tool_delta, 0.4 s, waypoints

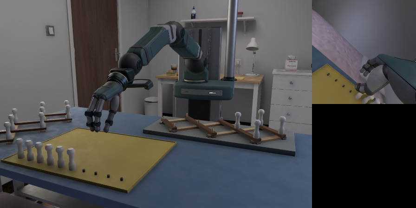R -151 220 695, -16 94 -30, -42 -34 -84, 33, tips 15 23 124, 23 71 125, 6 70 125. Base. Camera 1127, 0 22 98, 100 1 0

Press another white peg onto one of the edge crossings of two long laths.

R433532528497497509501t500499500i500500500m500500499 B500500500
